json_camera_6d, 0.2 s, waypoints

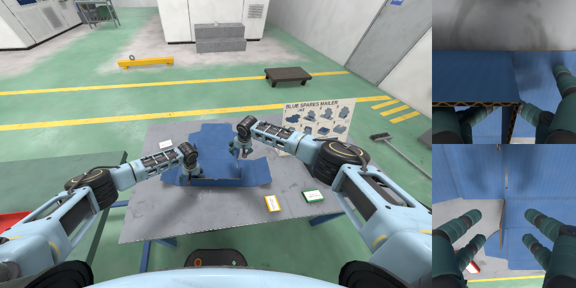R 126 36 769, 0 48 88, -100 -1 0, 51, tips 19 -35 131, 19 33 131, -19 33 131, -19 -33 131. L -117 177 756, -1 64 77, -100 -1 0, 112, tips 19 67 130, 19 -67 131, -19 -6 123, -19 7 124. Base. Head 0 50. Camera 706, 0 -64 -76
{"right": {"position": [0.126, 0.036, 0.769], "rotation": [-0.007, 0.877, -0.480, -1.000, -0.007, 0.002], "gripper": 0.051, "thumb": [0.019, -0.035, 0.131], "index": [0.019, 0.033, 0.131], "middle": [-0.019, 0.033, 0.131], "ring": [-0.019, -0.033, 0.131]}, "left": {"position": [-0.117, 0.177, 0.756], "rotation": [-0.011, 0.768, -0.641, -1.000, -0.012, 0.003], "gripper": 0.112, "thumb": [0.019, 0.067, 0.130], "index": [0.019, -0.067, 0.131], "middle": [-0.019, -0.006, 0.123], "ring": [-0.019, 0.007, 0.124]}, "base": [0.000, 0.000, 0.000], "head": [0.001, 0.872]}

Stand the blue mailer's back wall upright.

{"right": {"position": [0.129, 0.051, 0.794], "rotation": [-0.007, 0.881, -0.473, -1.000, -0.006, 0.005], "gripper": 0.056, "thumb": [0.019, -0.036, 0.131], "index": [0.019, 0.036, 0.131], "middle": [-0.019, 0.036, 0.131], "ring": [-0.019, -0.036, 0.131]}, "left": {"position": [-0.119, 0.185, 0.766], "rotation": [-0.009, 0.763, -0.646, -0.999, -0.028, -0.020], "gripper": 0.103, "thumb": [0.019, 0.066, 0.131], "index": [0.019, -0.062, 0.133], "middle": [-0.019, 0.009, 0.115], "ring": [-0.019, -0.009, 0.116]}, "base": [0.000, 0.000, 0.000], "head": [0.002, 0.872]}
